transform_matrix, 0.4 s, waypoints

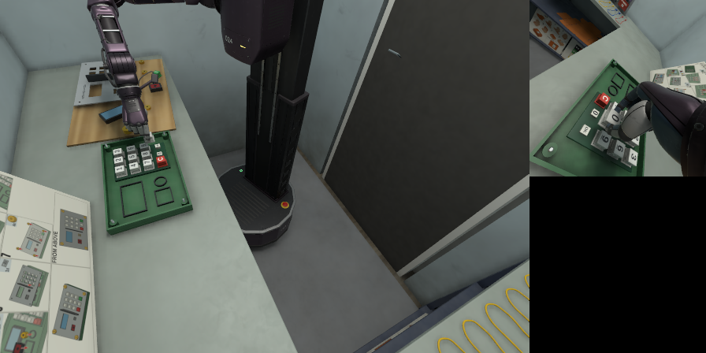R 453 -56 948, 0 -1 -100, 44 90 -1, 11, tips 12 22 104, 13 54 105, 6 37 53, -8 35 47, -18 35 43. Base. Camera 678 597 1501, -51 -39 -77, -68 73 7
matrix: -0.897 0.443 -0.004 0.453 0.443 0.897 -0.006 -0.056 0.001 -0.007 -1.000 0.948; gripper: 0.011; thumb: 0.012 0.022 0.104; index: 0.013 0.054 0.105; middle: 0.006 0.037 0.053; ring: -0.008 0.035 0.047; little: -0.018 0.035 0.043
base: 0.000 0.000 0.000

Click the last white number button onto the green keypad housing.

matrix: -0.914 0.405 -0.001 0.446 0.405 0.914 -0.006 -0.030 -0.001 -0.006 -1.000 0.911; gripper: 0.000; thumb: 0.014 0.036 0.100; index: 0.015 0.041 0.100; ring: -0.008 0.034 0.048
